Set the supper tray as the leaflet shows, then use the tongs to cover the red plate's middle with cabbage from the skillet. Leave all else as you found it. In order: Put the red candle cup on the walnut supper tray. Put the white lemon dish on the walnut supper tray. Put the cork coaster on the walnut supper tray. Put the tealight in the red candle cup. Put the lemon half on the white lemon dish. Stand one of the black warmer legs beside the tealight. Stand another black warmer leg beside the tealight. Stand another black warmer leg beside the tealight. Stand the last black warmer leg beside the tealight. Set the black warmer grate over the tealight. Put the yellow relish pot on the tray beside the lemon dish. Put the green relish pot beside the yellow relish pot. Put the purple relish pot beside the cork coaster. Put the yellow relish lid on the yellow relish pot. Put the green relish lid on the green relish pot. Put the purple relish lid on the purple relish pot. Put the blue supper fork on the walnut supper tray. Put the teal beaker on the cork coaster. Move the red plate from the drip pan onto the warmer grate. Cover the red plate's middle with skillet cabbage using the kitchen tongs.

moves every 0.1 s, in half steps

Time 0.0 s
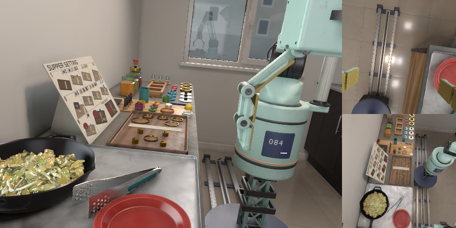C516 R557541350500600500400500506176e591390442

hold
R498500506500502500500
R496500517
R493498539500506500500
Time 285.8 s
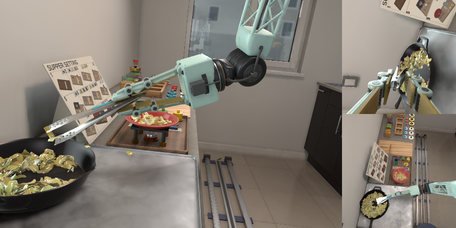C516 R472544416408534483532594515030e564404390

R450526485501496491500
R446544480
R452564481
R464570485
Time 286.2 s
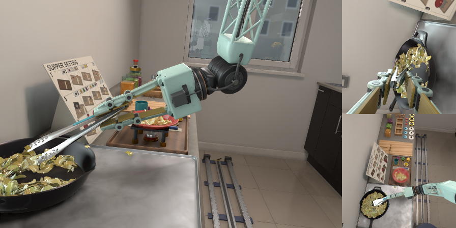C516 R461554412409538482535592516030e554409391

R476564489
R487556494
R492552497499500502500
R491538496
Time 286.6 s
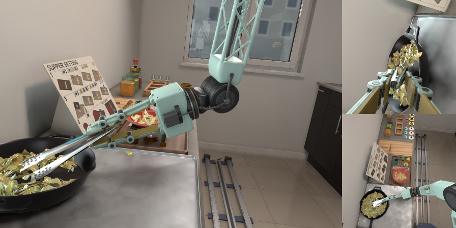C516 R458566410409537481534593516030e548420397

R483526493499500502500
R470512487499500502500
R463508487498502503500
R458502483
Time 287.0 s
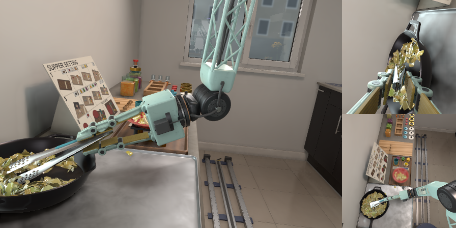C516 R452569408408535481532594514030e543425398

R458502483
R456500482
R458500483
R466498486
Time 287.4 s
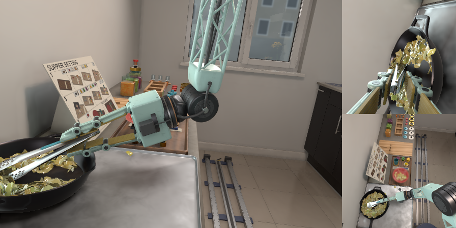C516 R443569404408535481532594514030e536425395

R475498490
R486500495
hold
hold
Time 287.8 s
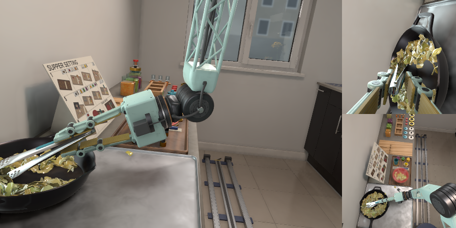C516 R440569403408535481532593514030e533425393

R500500500502500501496
hold
hold
hold
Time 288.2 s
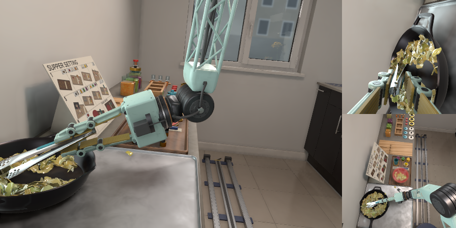C516 R441569403408535482532593515028e533425393

hold
hold
hold
hold
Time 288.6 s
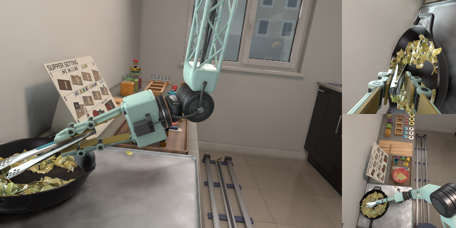C516 R441569403408535482532593515027e533425393

hold
R498500499
R498500499499500502495
hold
